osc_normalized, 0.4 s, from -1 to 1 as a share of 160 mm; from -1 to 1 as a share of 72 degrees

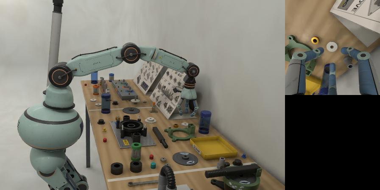R 660 -112 77, -1 0 -100, 99 12 -1, 52, tips 0 -34 147, 29 17 146, -29 17 146. Base. Camera -15 -1473 641, 27 91 -30, 96 -27 5

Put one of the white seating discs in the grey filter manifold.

[-0.001, -0.010, -0.079, 0.000, 0.000, 0.000, 0.26, 0.000, 0.000, 0.000, 0.000, 0.000, 0.000, 0.000, 0.000, 0.000, 0.000, 0.000, 0.000]
